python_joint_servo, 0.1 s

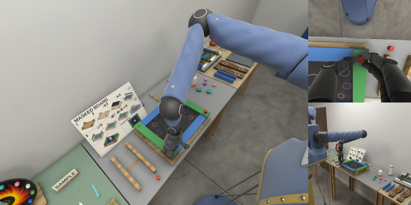R joints 94 25 -116 128 -69 -13 110, 523 -58 989, 1 0 -100, 19 98 1, 9, tips 0 -16 176, 15 15 177, -15 16 178. Torso joints 886. Base. Camera 375 257 1773, 41 -53 -74, -83 -55 -7
arm.servo_j([1.633, 0.442, -2.020, 2.228, -1.198, -0.222, 1.921])
arm.gripper.move(0.009)
arm.move_thumb(0.000, -0.016, 0.176)
arm.move_index(0.015, 0.015, 0.177)
arm.move_middle(-0.015, 0.016, 0.178)
torso.move(0.886)
base.move(0.000, 0.000, 0.000)

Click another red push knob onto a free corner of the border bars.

arm.servo_j([1.635, 0.441, -2.019, 2.228, -1.200, -0.219, 1.923])
arm.gripper.move(0.032)
arm.move_thumb(0.000, -0.029, 0.177)
arm.move_index(0.015, 0.028, 0.178)
arm.move_middle(-0.015, 0.028, 0.178)
